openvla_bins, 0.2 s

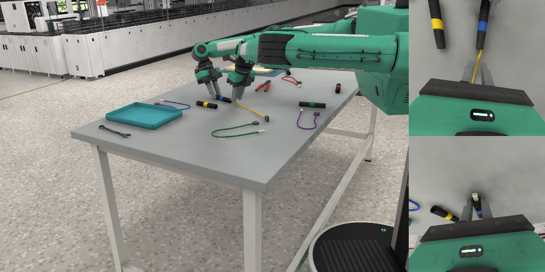R 53 -178 1566, 35 94 1, 77 -29 57, 20. L 134 -161 1461, -13 77 62, 79 -30 54, 20. Base. Camera 466, -6 -92 -39

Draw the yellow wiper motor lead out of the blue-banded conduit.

128 128 128 128 128 128 1 126 126 131 129 125 125 47 128 128 128
